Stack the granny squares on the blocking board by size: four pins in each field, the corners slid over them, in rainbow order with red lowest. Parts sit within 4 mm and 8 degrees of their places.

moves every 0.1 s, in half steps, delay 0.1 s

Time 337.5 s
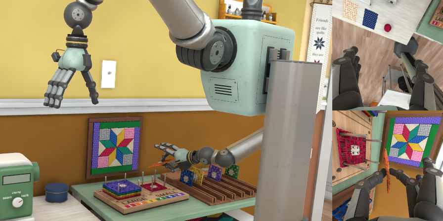C508 R503622694429530563471405512001t500491645i523583643m500509646r477577645e621569663 L437538535501600499562500578126t500576645i523426647m500426647r477426647e478446477

R470516475504522527500
R480522485503518523500e437536441
R490528490503514516500
R497522497500508510500
R503512500499504506500
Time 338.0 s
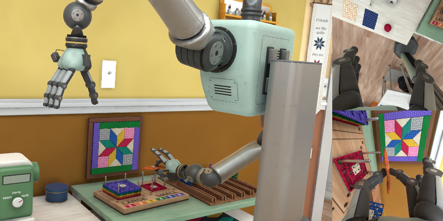C508 R497628690435516574491401513001t500491645i523583643m500509646r477577645e606578648 L437538535501600499562500578126t500576645i523426647m500426647r477426647e478446477

R504504502
R503502500
hold
hold
hold
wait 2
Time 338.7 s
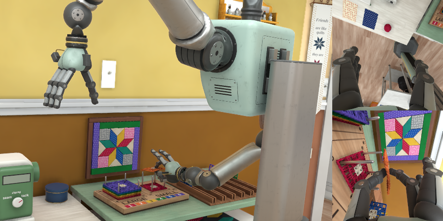C508 R497628690436515575492401513001t500491645i523583643m500509646r477577645e606579647 L437538535501600499562500578126t500576645i523426647m500426647r477426647e478446477

R504500502
hold
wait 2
R503502500504502502500
R503506500508502507500
R503510500512502511500
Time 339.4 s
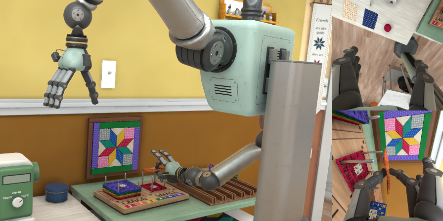C508 R498629690436513576493401511001t500491645i523583643m500509646r477577645e604579645 L437538535501600499562500578126t500576645i523426647m500426647r477426647e478446477

R501512502514504511500
R500514500510502510500
R502514499506502508500
R504514499
R503514500500500500500
